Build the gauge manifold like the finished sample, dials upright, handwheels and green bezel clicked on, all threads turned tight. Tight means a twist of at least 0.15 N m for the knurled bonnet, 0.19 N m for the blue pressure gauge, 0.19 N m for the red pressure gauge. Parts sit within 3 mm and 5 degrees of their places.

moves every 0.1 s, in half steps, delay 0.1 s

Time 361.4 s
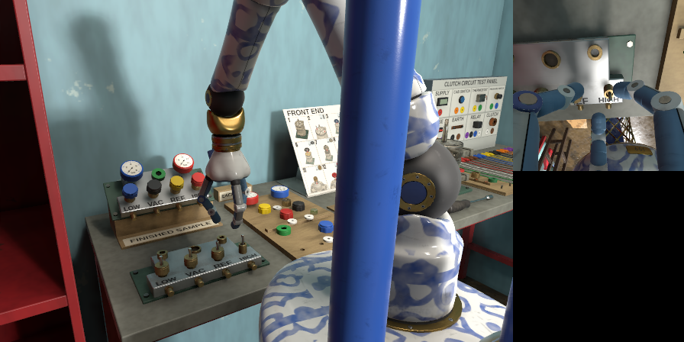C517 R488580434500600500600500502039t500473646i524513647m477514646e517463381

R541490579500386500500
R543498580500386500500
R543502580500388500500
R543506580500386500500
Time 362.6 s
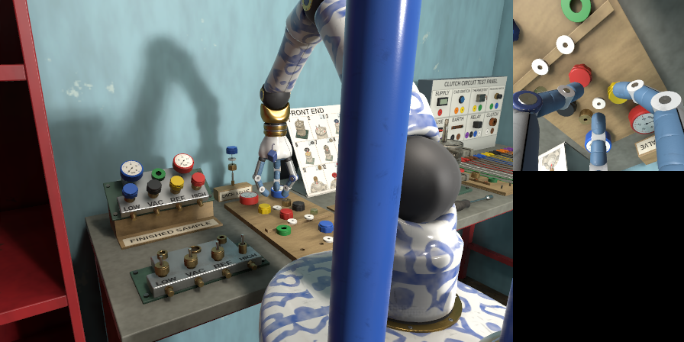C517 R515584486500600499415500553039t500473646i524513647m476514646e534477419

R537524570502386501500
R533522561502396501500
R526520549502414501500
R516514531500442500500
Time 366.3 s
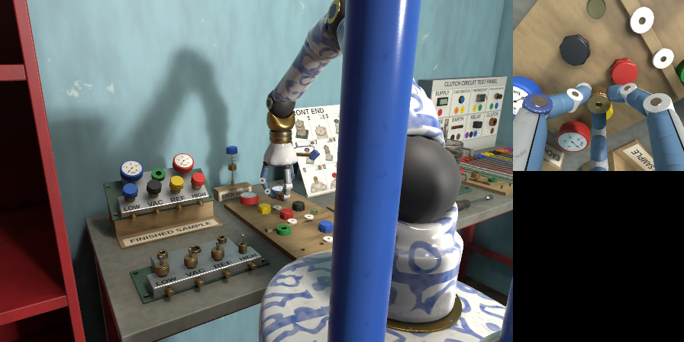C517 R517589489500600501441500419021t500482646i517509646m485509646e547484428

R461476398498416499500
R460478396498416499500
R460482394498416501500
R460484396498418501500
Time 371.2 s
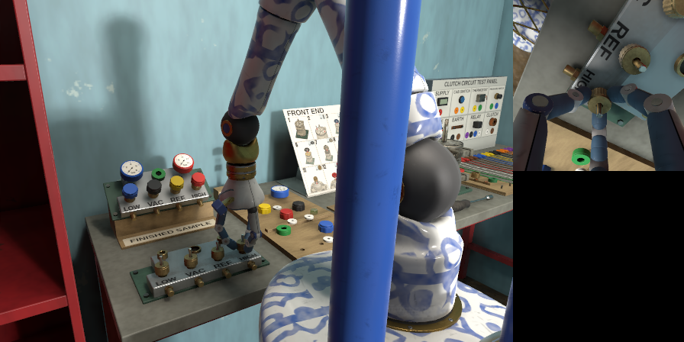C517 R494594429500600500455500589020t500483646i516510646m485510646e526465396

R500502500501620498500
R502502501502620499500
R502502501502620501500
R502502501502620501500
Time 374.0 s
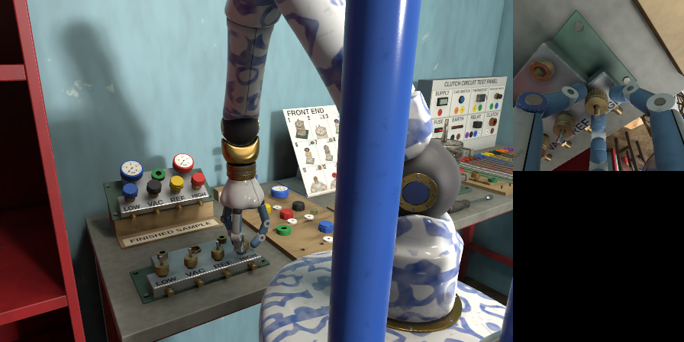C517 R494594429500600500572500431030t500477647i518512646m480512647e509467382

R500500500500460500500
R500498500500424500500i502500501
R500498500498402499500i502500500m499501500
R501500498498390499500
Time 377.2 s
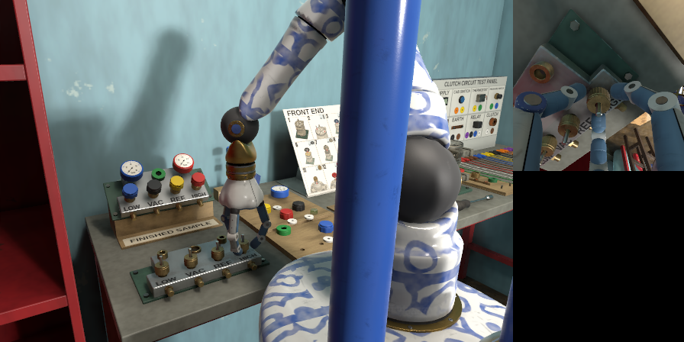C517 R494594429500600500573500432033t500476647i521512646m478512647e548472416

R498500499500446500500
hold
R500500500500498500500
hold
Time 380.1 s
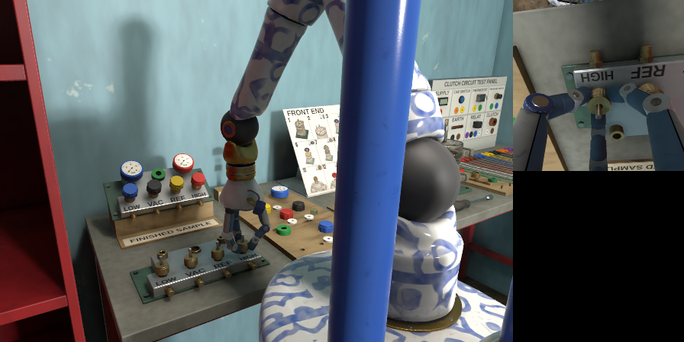C517 R494594429500600500403500524020t500483646i516509646m484509646e531465401

R500500500500618500500
R500500500500616500500
R502500501500618500500
R502500501501620498500
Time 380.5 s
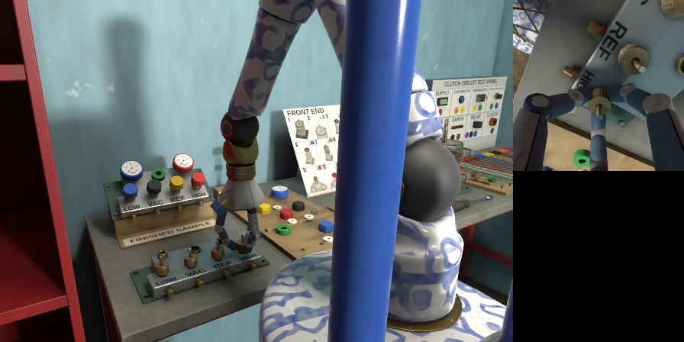C517 R494594429500600500457500590020t500483646i516509646m485509646e526465397

R502500501502618499500
R502500501502618501500
R502500501502618501500
R501500502501616498500
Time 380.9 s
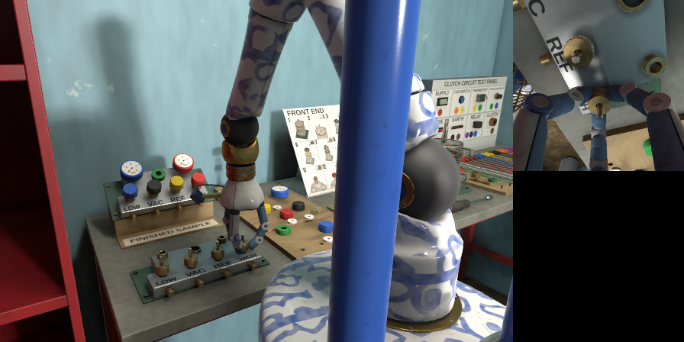C517 R494595429500600500544500590020t500483646i517509646m485509646e521465393

R503500503501618498500
R504500501502618501500
R504500501502618501500i475488485
R504500501502616499500
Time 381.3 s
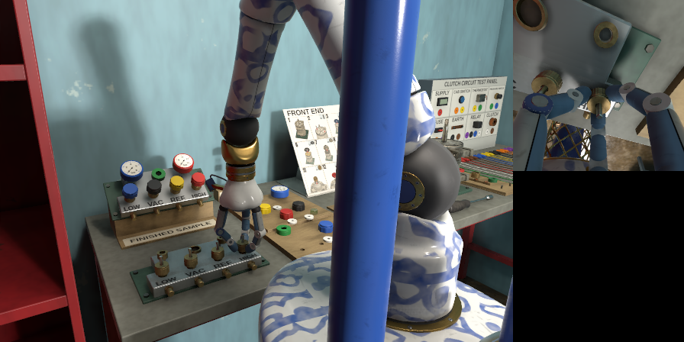C517 R494595429499600500597501524020t500482646i517508646m485508646e517465389

R504500501501610498500
R504500501501594498500
R504500501501558498500
hold
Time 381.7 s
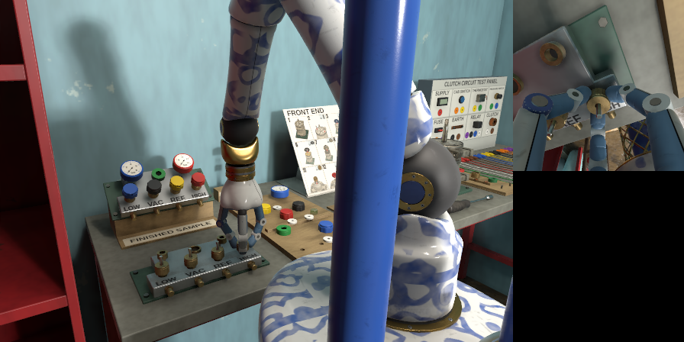C517 R493595429500600500587500451020t500482646i516509646m484508646e512467384

R504500501500502500500
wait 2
Rt500516492i482490489m519489488
Rt500506498i493496497m507496497
Rt500499500i501500500m499500500
Rt500499500i501501500m499501500
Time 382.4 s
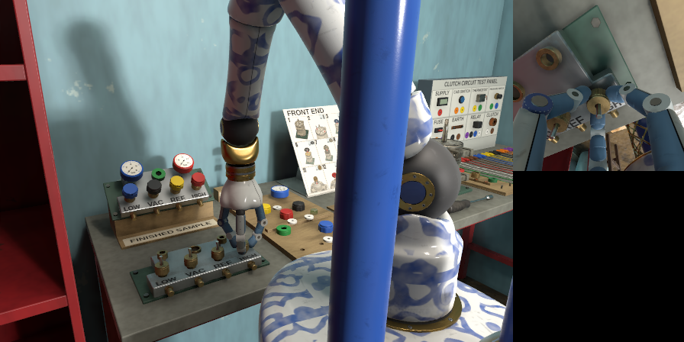C517 R493595429499600500585500447021t500481647i516509646m483508646e511467384

Rt500499500i502501500m499501500
Rt500499500i502501500m499501500
Rt500497499i503502500m498502499
Rt500497499i502501500
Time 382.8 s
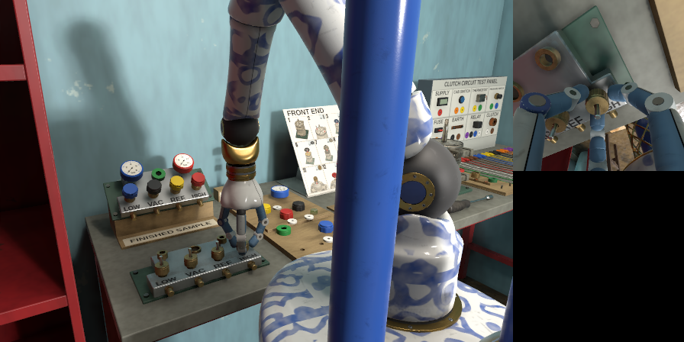C517 R494595429500600500585500448027t500479647i518510646m481510647e511467384

Rm499501500
Ri501501500m499501500
R500500500500494500500
R500498500500460500500m499501500
R500498500500422500500
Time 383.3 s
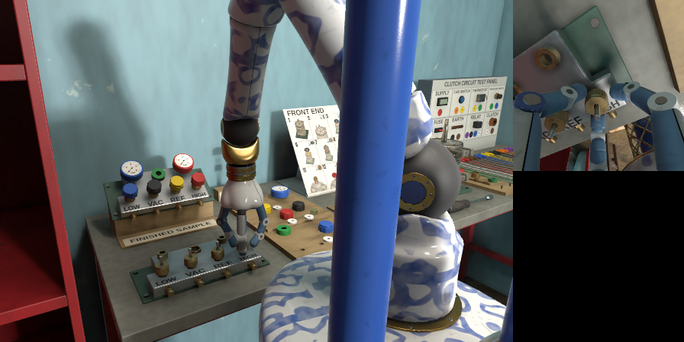C517 R494595429500600500586500449031t500476646i520511646m479511646e511467384

R502498501500400500500i501501501
R502500501498388499500t500499501
R500500500498384499500
R500500500498384501500
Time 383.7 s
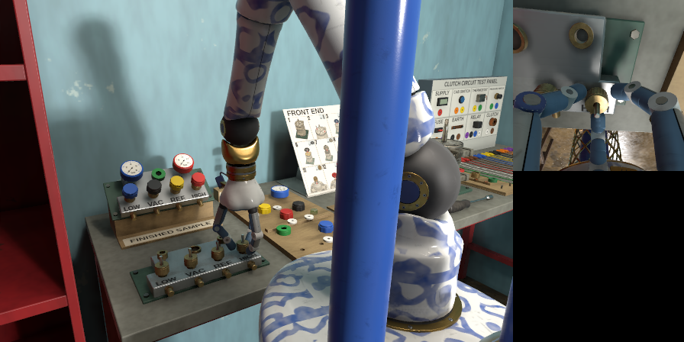C517 R494595429500600500598500517033t500476646i521512647m479512646e515466388

R500498500498382501500
R500498500500384500500
R498500499500384500500
R500500500498384499500
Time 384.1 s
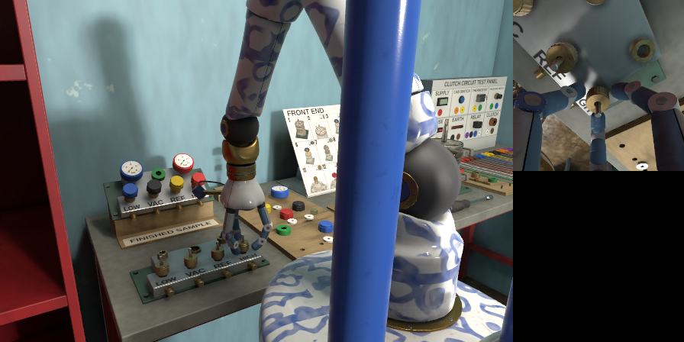C517 R494594429500600500549500587034t500475647i522513647m479512646e520465392

R500500500498384501500
R500500500498384501500
R500500500500384500500
R500500500500384500500
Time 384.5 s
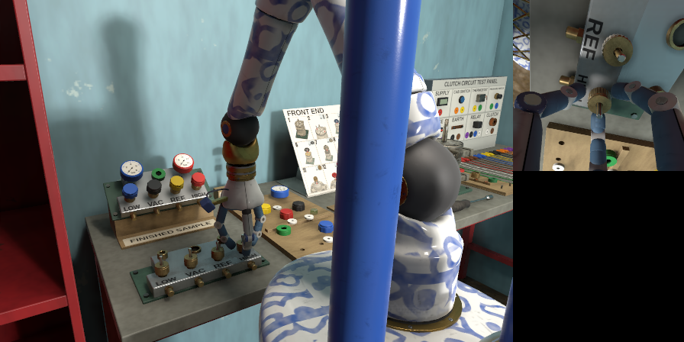C517 R494594429500600500465500594034t500475647i522513647m479512646e525465396

R500500500498386499500
R500500500498386499500
R500500500499384502500
R501500498499382502500
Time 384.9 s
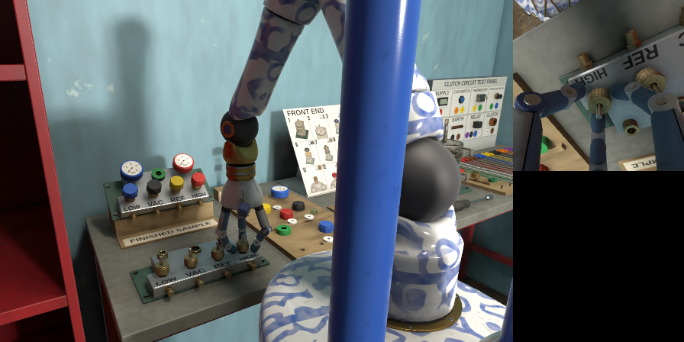C517 R494595429500600500406500533033t500475647i521513647m479512646e529465400

R501500498500382500500
R500500500500384500500
R500498500500384500500
R500498500500386500500
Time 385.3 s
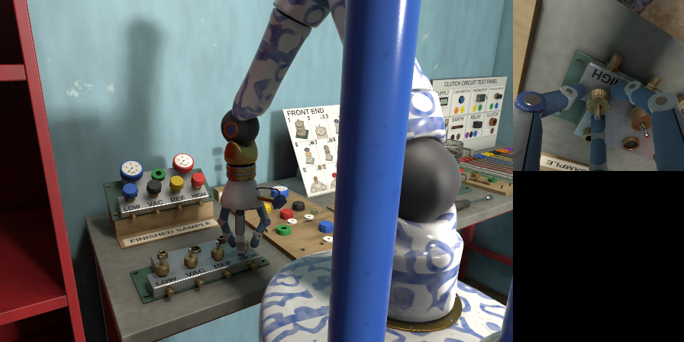C517 R494595429500600500415500448033t500475647i521512647m479512646e535466404

R498500499500384500500
R498500499500382500500
R500500500500386500500
R500500500500386500500
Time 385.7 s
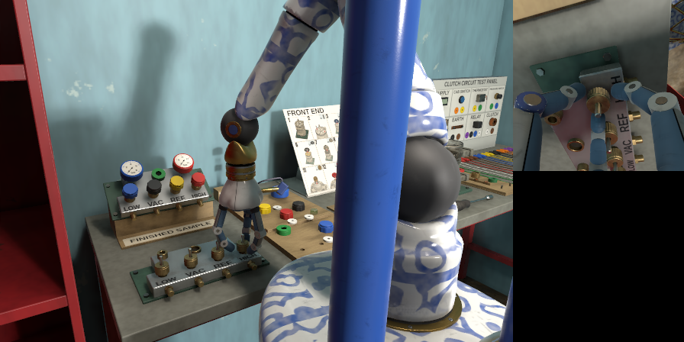C517 R494594429500600500486500401033t500475647i521512647m479512646e540468409

R500500500500394500500
R500500500499408502500
R500500500499444502500
R500500500500480500500
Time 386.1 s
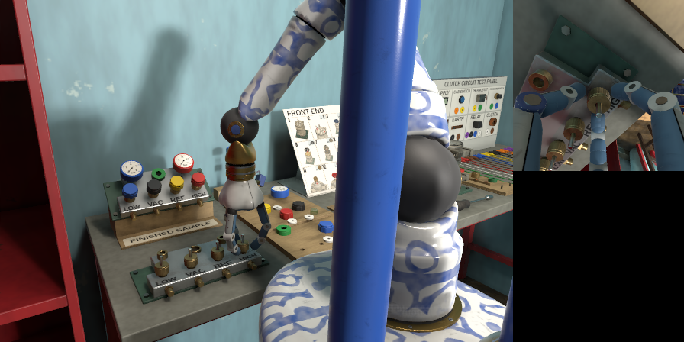C517 R494594429500600500561500421033t500475647i521512647m479512646e546471415

hold
hold
Rt500504500i497498500m502500501
Rt500506500i495497500m503499501
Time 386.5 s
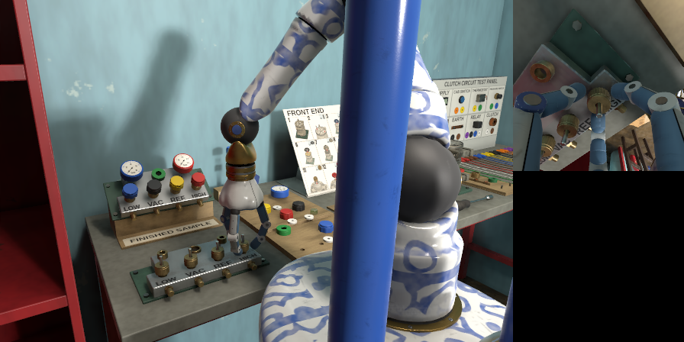C517 R494594429500600500568500426033t500475647i521512647m479512646e547472416

Rt500506500m504498501
Rt500506500i495497500m505497500
Rt500501499i499499499m505497499
Rm503498499
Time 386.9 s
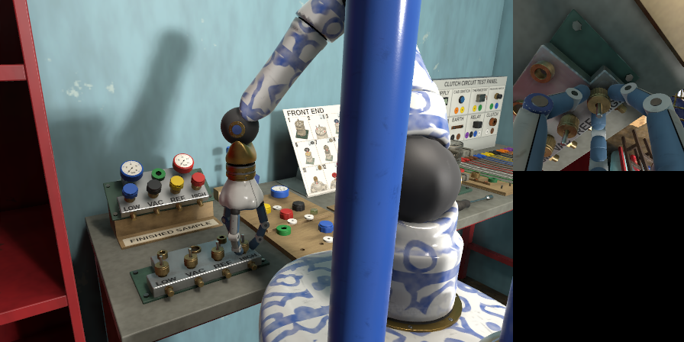C517 R494594429500600500567500426025t500480647i518511647m483510647e547472416

Rt500510496i488493494m511494495
Rt500517492i480488489m518490489
R500498500500506500500t500518492i479488488m519489488
R500498500500538500500m519489489
R502498501500574500500
R502498499500598500500t500517491i479487487m519488488
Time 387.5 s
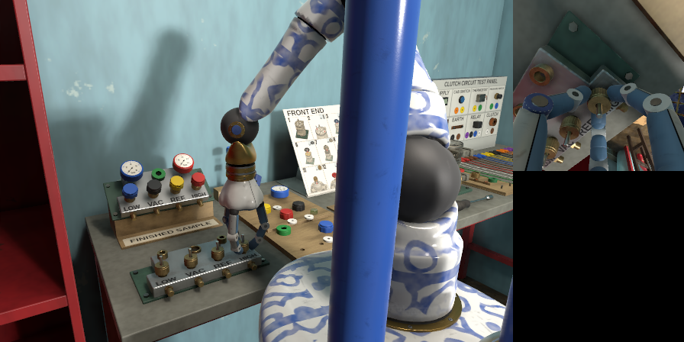C517 R494595429500600500558500419021t500482647i517510646m485509646e546471415

R502498499498608499500t500519490i476487485m521486486
R502500499498610499500t500522489i473486483m523485484
R502500499501610498500t500523488i472486482m525484483
R501498498501610498500
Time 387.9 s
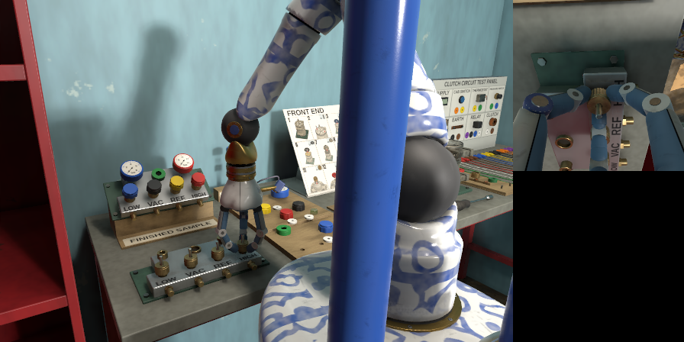C517 R494595429499600500484500401020t500482646i517509646m485510646e541468410

R501498498500610500500t500522488
R501500498500612500500
R501500498500612500500
R501498498498612499500
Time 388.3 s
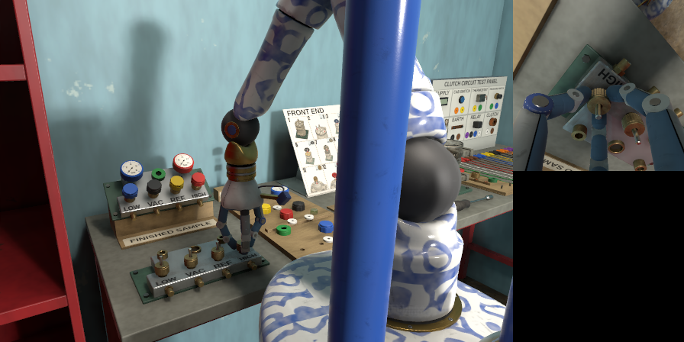C517 R494595429500600500416500445020t500483646i516509646m485510646e535466405

R501500498498610499500
R501500498501610498500
R501500498501610498500m524483483
R501500498500610500500
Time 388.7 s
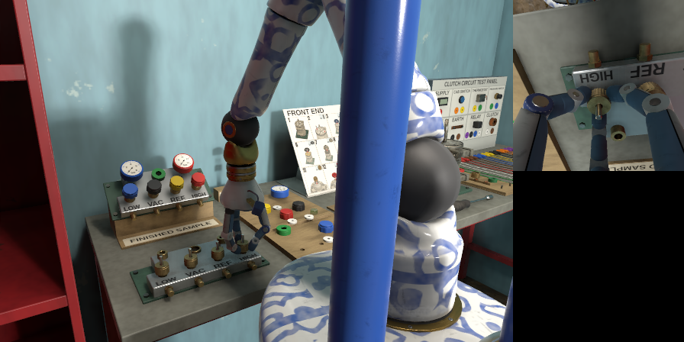C517 R494595429500600500403500526020t500483646i516509646m485510646e530465400

R502500501500612500500
R502500501501610498500
R502500501501612498500
R502500501502610501500
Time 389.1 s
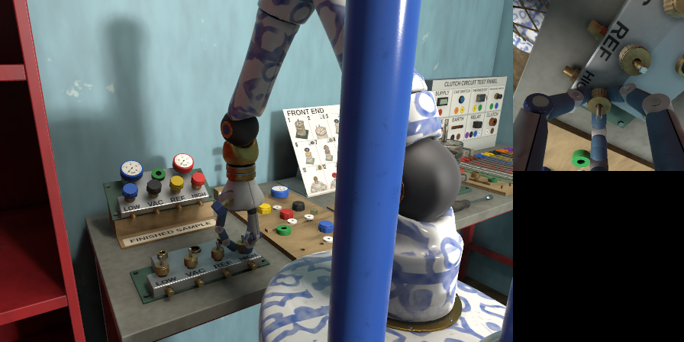C517 R494595429500600500455500589020t500483646i516509646m485510646e525465397

R502500501502612501500
R502500501502612499500
R502500501501610498500
R502500501500610500500
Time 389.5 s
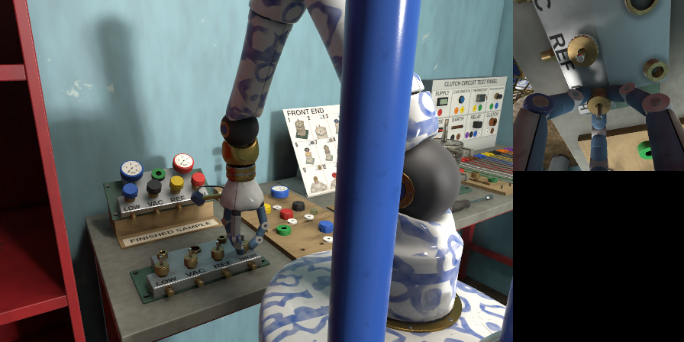C517 R494595429500600500536500593020t500482646i517509646m485509646e521465392

R504500501502610501500
R504500501502612499500
R504500501501610498500
R504500501500612500500e483504485
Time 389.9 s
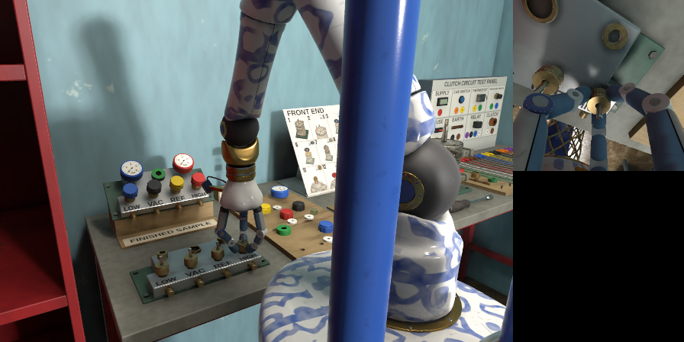C517 R494595429500600500593500536020t500482646i516509646m485509646e516466388

R504500501502608499500
R504500501502596499500i473487483m524483483
R504500501501582498500
R504500501500568500500i471491483m521479483
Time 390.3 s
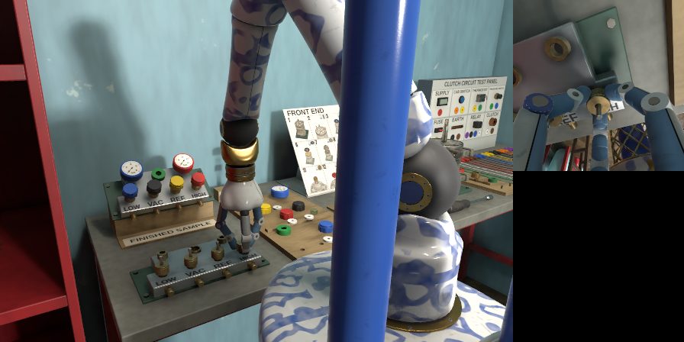C517 R493595429500600500591500459020t500482646i517506646m486511646e512467385

R504498501500552500500
R506498502501538498500t501522488i470494483m519476483
R506500502501528498500
R504500501500520500500t501523488i470496484m519474482
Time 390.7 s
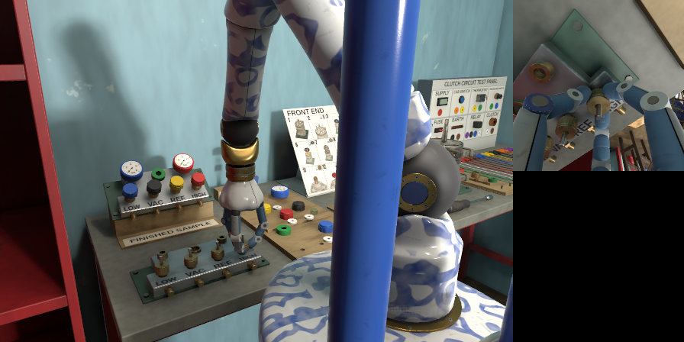C517 R493595429500600500567500426020t500482647i517504646m487513646e509468382

R502498499500514500500t501523488i472498485m520473482
R501498498501510498500
R501498498501508498500t501522488i472500486m519471481
R501498498500506500500
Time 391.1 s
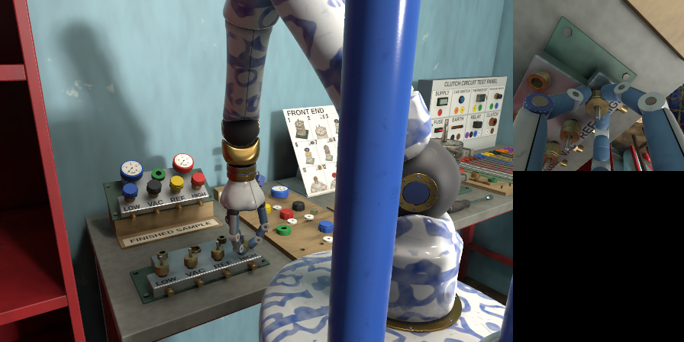C517 R494595429500600500558500418019t500482647i515503645m486513646e508468382

R501500498500506500500t501523488i472501486m518469481
Rt501523488i472502486
hold
Rt501523488i472503486m518468480
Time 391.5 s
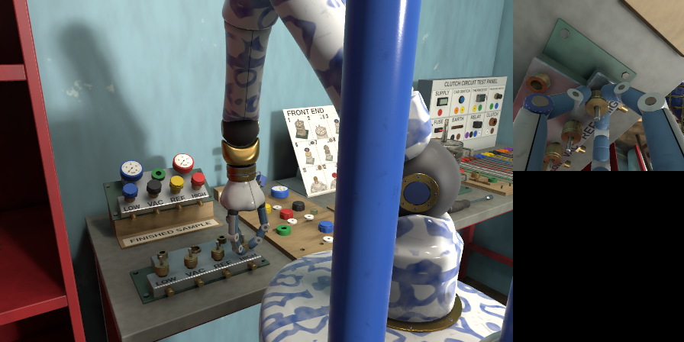C517 R494595429500600500555500417019t500482647i515503645m486513646e508468382

hold
Rt501517491i478500489m517476485
Rt500506498i493500498m506492497
Rt500499500i501500500m500501500
Rt500499500i501501500m499500500
R500500500t500499500i501502500m498500500
Rt500499500m497500500
Rt500495499i505505500m494501500
Rt500494499i506508500m493500500
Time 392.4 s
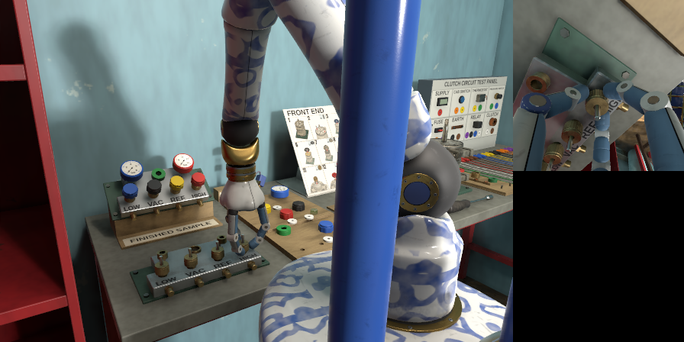C517 R494595429500600500555500416025t500479647i518505646m483515647e508468381

Rt500496499i504507500m496499500
Rt500499500m498498500
R500496500
R500486500
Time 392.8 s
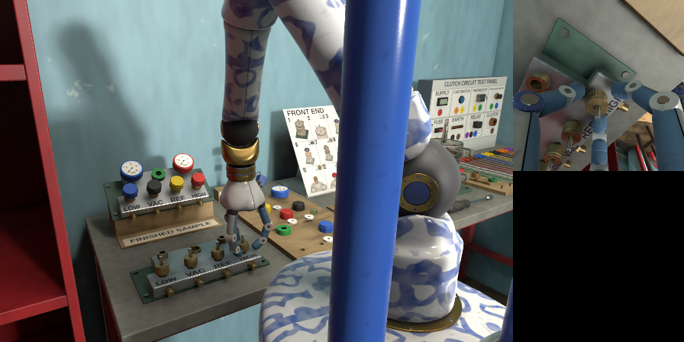C517 R494595429500600500555500416035t500474646i522512646m478514647e508468382

R502472501500498500500
R506452508500492500500
R513438520500486500500
R532440544500478500500
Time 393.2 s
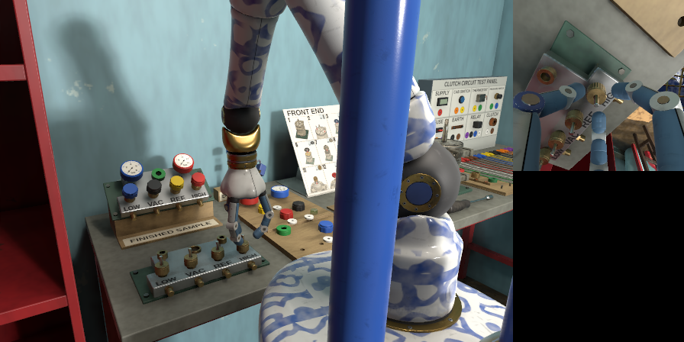C517 R495587430500600500558500419035t500474646i522512646m478513647e512465379

R548450567500474500500
R559472582498472499500
R564496586499470498500
R562518585501470498500
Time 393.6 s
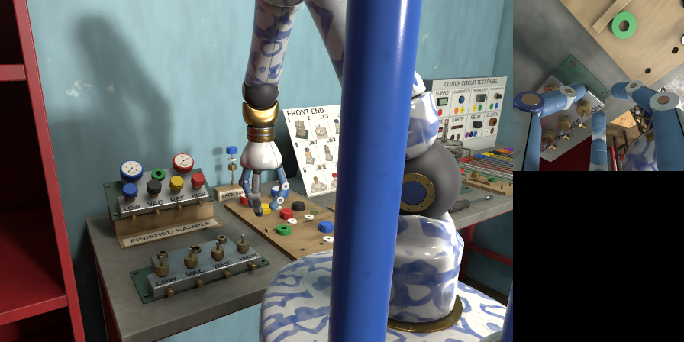C517 R506579445500600499573500432035t500474646i522512646m478513647e519463383

R562530585500472500500
R558536578500472500500
R554540570502472501500
R541536555502476501500
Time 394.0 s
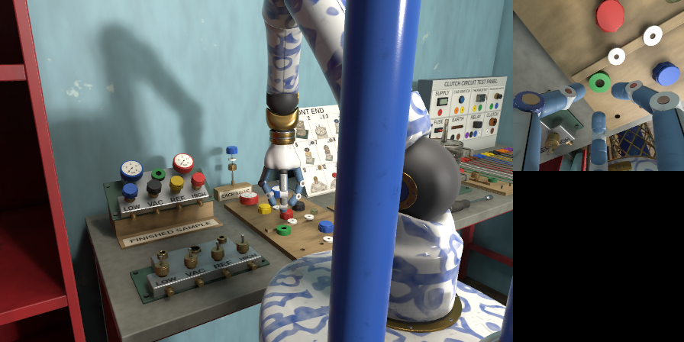C517 R518585463500600499586499449035t500474646i522512646m478513647e518469399

R529530539502482501500
R515518521502490501500
hold
R500498500
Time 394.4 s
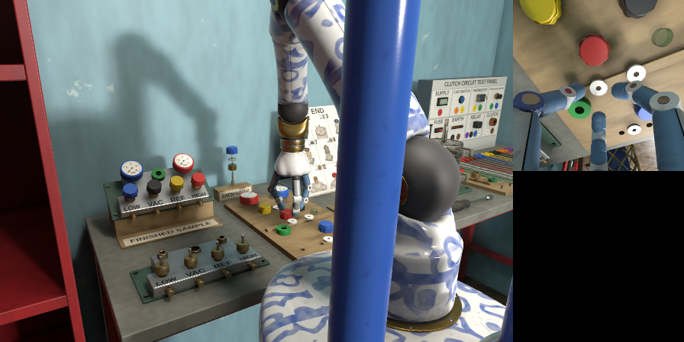C517 R524591470500600500591500459035t500474646i522512646m478513647e519475409

R500498500500500500500
hold
R500504500
R501520496
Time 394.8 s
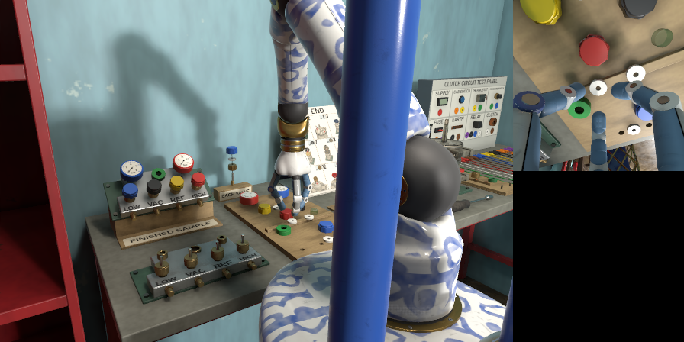C517 R524590470500600500591500459035t500474646i522512646m478513647e519475409

R502536494
R501532496
R501520498
R498512499
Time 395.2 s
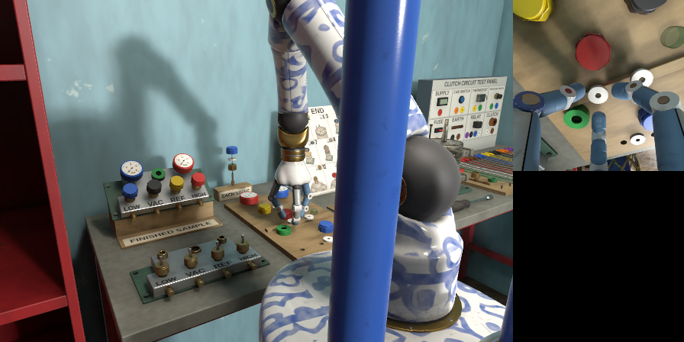C517 R524597469500600500591500459035t500474646i522512646m478513647e518477412

R500508500
hold
Ri500500501
Ri500501501
hold
Rt500503500i499500501m502498500
Rt500505500i497499501m504497500
Rm504497500
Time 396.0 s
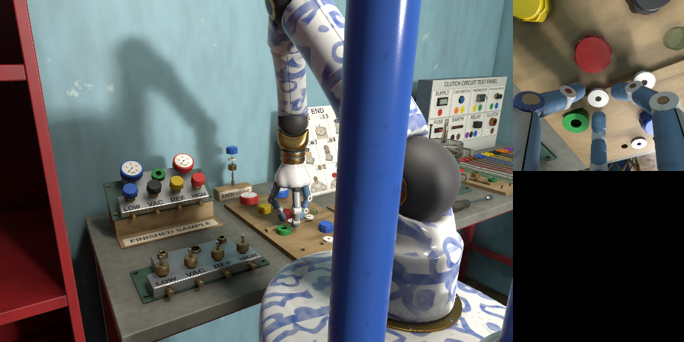C517 R524598469500600500591500459034t500475646i522512646m478513647e518478412

Rt500505500i496498500m505497500
R499504498t500505500i496498500m505497500
Rt500505500i496498500m505497500
Rt500505500i496498500m505497500
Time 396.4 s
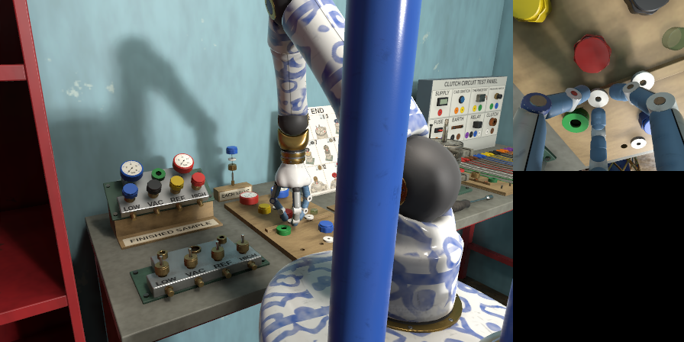C517 R524598469500600500591500459024t500481647i519511646m484509647e518478412

Rt500499500m500500499
Ri496498500m500500499
Rt500504499i498499499m505496498
Rt500509497i495497497m510494496
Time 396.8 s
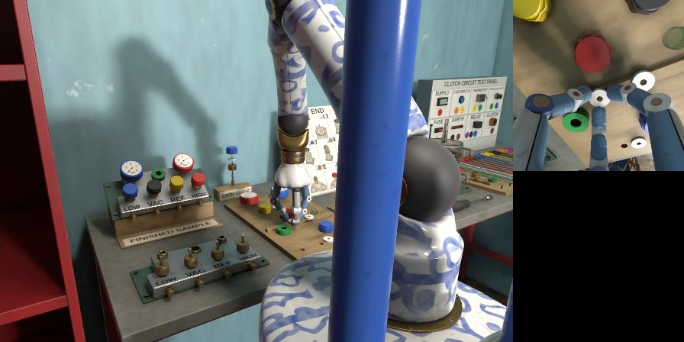C517 R524598469500600500591500459021t500482647i517509646m485509647e518478412

hold
Rt500506497i495497498
R500500500m507494496
R500498500
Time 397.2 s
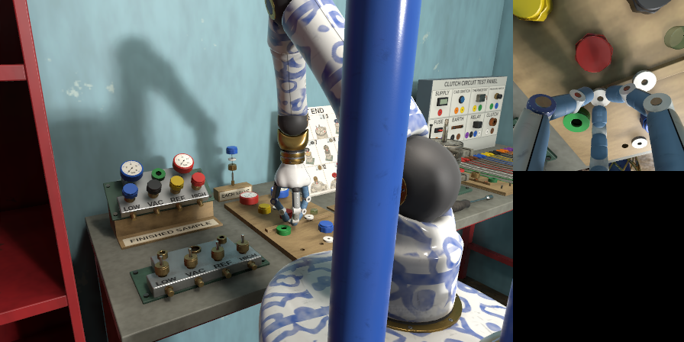C517 R524598469500600500591500459017t500485646i516509645m487509647e518478412

R500490500
R499484498i495498498m506496497
R487476488500496500500t500503499i495498498m506497498
R468470473500494500500t500504498i494497497m507497497
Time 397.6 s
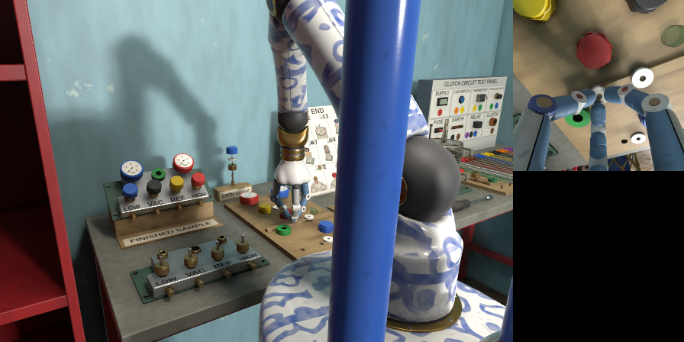C517 R523595469500600500591500459011t500488645i514508645m490505645e518477411

R448470453500492500500t500505498i493497497m508496496
R434472439500492500500t500506498i491496496m509495495
R425474432500490500500
R419476431500490500500t500506497
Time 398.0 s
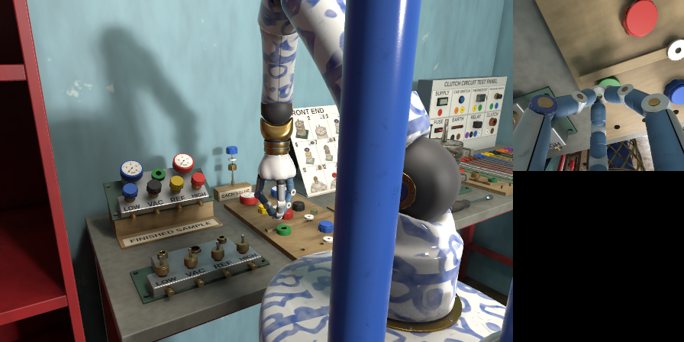C517 R511589458500600501594500465010t500488645i514508645m490505645e517471401

R419478431498490499500
R420480429498490499500
R420480429500490500500
R420482429500490500500
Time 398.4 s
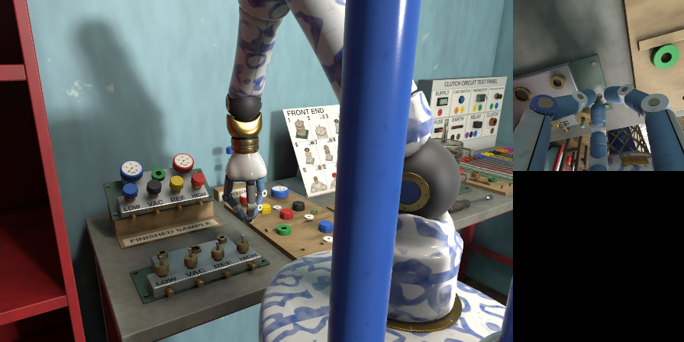C517 R494584442500600500596500473010t500488645i514508645m490505645e514466388

R418484428498490501500
R420486429498490501500
R420488429500490500500
R420492429500490500500
